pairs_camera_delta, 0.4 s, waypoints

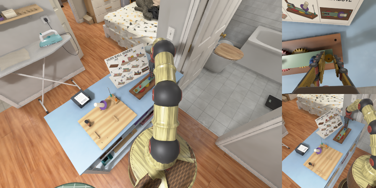R 116 -192 1194, 0 56 83, 74 -55 38, 24. Base. Camera 967, 0 -56 -83

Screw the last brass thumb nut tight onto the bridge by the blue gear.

position x=-1 y=-1 z=-1 rotation rx=-0.2 ry=+27.2 rz=+40.2 grip=-3 | base forward=+0 left=-1 turn_left=+0.0
